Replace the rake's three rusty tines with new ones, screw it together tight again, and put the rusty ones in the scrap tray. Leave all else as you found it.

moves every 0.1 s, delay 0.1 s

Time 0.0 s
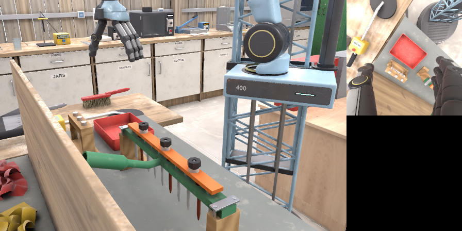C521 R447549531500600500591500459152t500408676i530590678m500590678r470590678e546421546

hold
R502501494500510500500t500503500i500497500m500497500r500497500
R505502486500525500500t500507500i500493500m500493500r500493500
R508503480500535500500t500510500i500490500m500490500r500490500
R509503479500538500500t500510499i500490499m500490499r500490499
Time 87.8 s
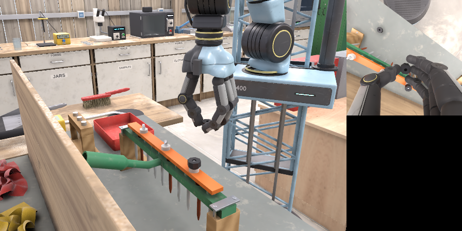C521 R520572425500600500583500445022t500479676i530513676m500525679r470513676e549423503

R511520501500541500500
R509521501499540500500
R508522501499540500500
R507522500500541500500
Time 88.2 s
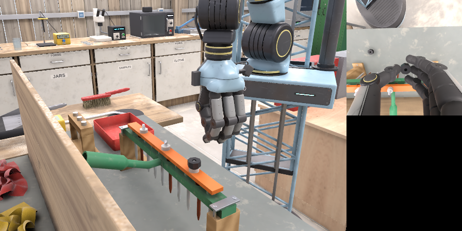C521 R525580425500600500538500408022t500480676i530512676m500525679r470512676e551424497

R505523500500542500500
R504524500500543500500
R503525501500544500500
R502526500499546500500
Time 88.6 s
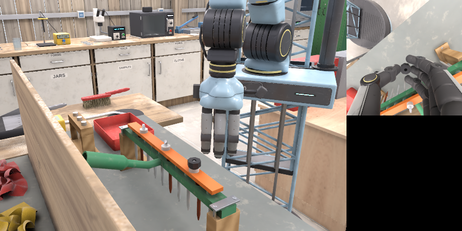C521 R527590425500600500478500402022t500480676i530512676m500525679r470512676e551427489

R502527500499548500500
R501528500500545500500
R501530500500530500500
R500532500500515500500
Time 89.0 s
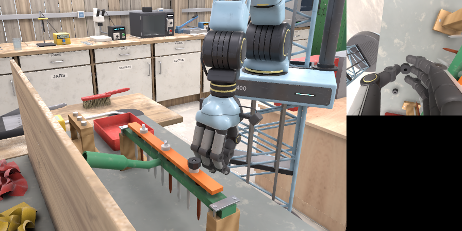C521 R528601425500600500422500437022t500480676i530512676m500525679r470512676e552431477

R500533500
R500532500
R500527500
R500520500499500501500
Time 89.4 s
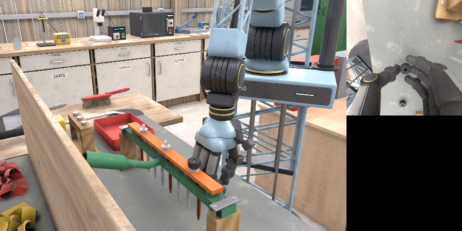C521 R528615425500600501414501448022t500480676i530512676m500525679r470512676e548439465

R500510500
R501503500
hold
hold
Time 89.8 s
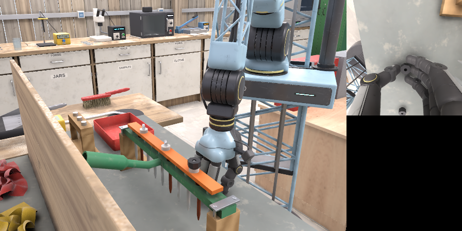C521 R528620425500600500414499448022t500479676i530512676m500525679r470512676e547442461

Rt500506498m500490497
Rt500501500m500498500
Rt500499500m500501500
Ri500501500r500501500
Rt500499500i500502500m500501500r500502500
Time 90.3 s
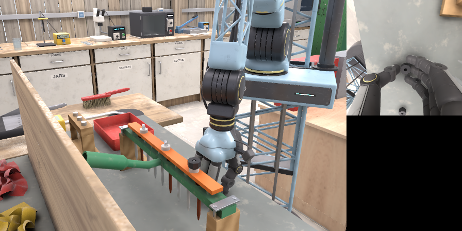C521 R528620425499600500414499448024t500478676i530512676m500526679r470512676e547442461

Rm500501500
Rt500496500i500504500m500504500r500504500
Rt500492499i500511501m500507499r500511501
Rt500488500i500513502m500510499r500514502
Rt500489499i500511501m500506499
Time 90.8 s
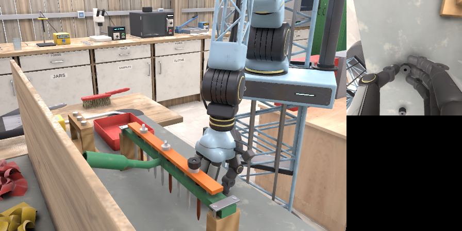C521 R528620425500600500414499448031t500475676i530518676m500529679r470517676e547442461

Rt500494500i500507501m500501500r500507501
Rt500499500m500497500
R500497500t500502500m500496500
R500487500m500496500
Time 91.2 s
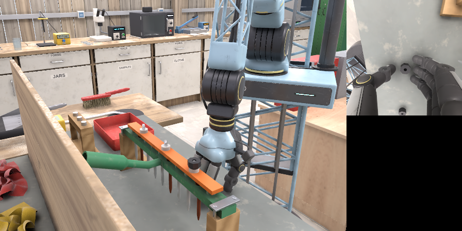C521 R528620425500600500414499448045t500466676i530529678m500534678r470529678e547442461

R500476501
R500464501
R500457500500505500500m500499500
R500456500500520500500e521477531
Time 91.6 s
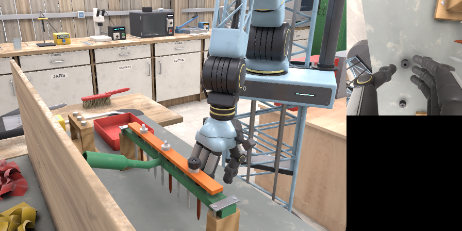C521 R528611425499600499414499448039t500468676i530529678m500530678r470529678e550436468

R500459499501534499500
R499463498501543499500
R498466497500546500500
R497467495500546500500
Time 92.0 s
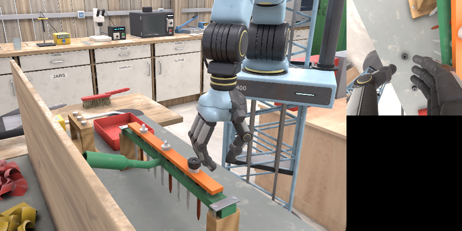C521 R528594425500600500401500488039t500468676i530529678m500530678r470529678e560428480

R496468494500546500500
R495470492500545500500
R494472489500544500500
R491474487501544499500
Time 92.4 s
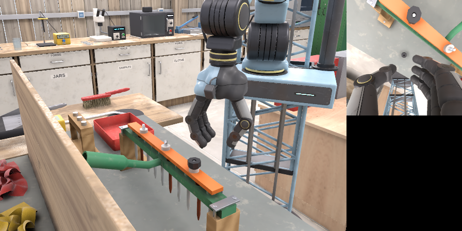C521 R526580423499600500415500553039t500468676i530529678m500530678r470529678e569424486

R488478481501545499500
R485482477500546500500
R483489474500547500500
R482496472500549500500
